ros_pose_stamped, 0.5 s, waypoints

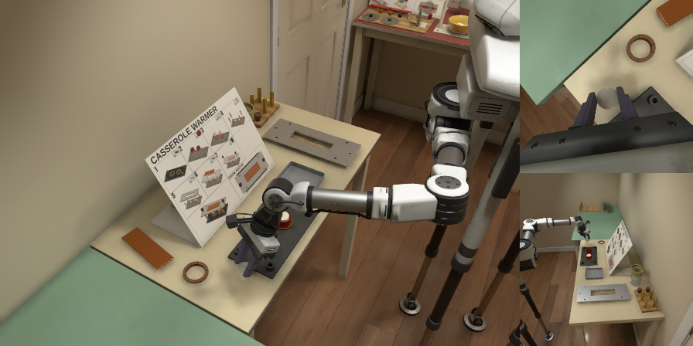R 706 467 86, 32 30 -90, 69 -73 0, 36. Base. Camera 479 1130 1011, 20 -72 -66, -97 -25 -1
pose: {position: {x: 0.7058, y: 0.4670, z: 0.0855}, orientation: {x: -0.905, y: -0.361, z: -0.210, w: 0.083}}
gripper: {position: 0.0360}
base: {forward: 0.0000, left: 0.0000, turn_left: 0.000}

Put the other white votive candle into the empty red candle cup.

pose: {position: {x: 0.6842, y: 0.3353, z: 0.0895}, orientation: {x: -0.928, y: -0.301, z: -0.209, w: 0.066}}
gripper: {position: 0.0000}
base: {forward: 0.0000, left: 0.0001, turn_left: 0.000}
